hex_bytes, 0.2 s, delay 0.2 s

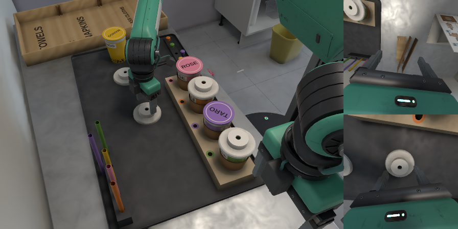R -88 704 648, 0 100 0, 61 0 -79, 69. L 161 420 186, 0 100 1, 35 1 -94, 99. Camera 1516, 0 76 65, 100 1 0

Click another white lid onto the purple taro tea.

7FC7FE8128008008005EA80080080080080080019C
